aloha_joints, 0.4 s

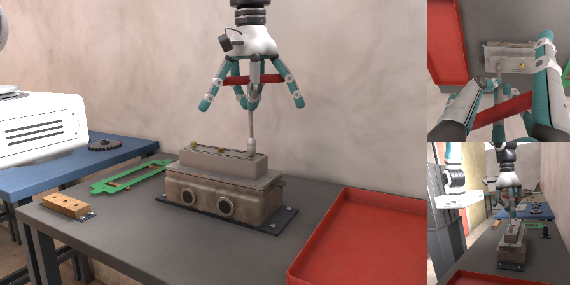R joints 29 15 116 0 49 -67, 466 -220 250, 0 0 -100, 79 62 0, 4, tips 0 -8 146, 98 -32 141, 7 10 146, -6 8 146, -92 -30 144. Torso joints 761. Camera -114 -528 350, 79 55 -27, 56 -83 -4
[0.499, 0.267, 2.021, 0.003, 0.855, -1.169, 0.03, 0.000, -0.008, 0.146, 0.098, -0.032, 0.141, 0.007, 0.010, 0.146, -0.006, 0.008, 0.146, -0.092, -0.030, 0.144, 0.761]

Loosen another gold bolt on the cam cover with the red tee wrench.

[0.494, 0.235, 2.017, 0.000, 0.886, -1.367, 0.02, 0.000, 0.011, 0.132, 0.100, -0.032, 0.140, -0.004, -0.007, 0.134, 0.005, -0.006, 0.134, -0.089, -0.029, 0.146, 0.761]
